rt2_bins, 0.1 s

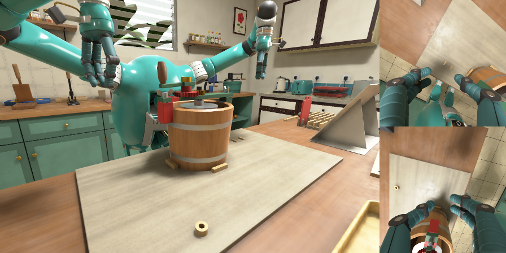R 429 -313 286, -1 -1 -100, -96 -27 2, 29, tips 0 -24 145, 12 22 146, -12 22 146. L 434 293 298, 0 -1 -100, 50 -87 1, 44, tips 0 31 146, 12 -30 147, -12 -30 147. Base. Camera 889 -399 296, -78 56 -28, 59 81 0

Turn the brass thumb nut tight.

0 128 128 128 128 128 128 195 128 128 128 128 128 128 128 128 128 128 129 127 129 127 130 165 128 128 128 128 128 128 128 128 128 128 128 128
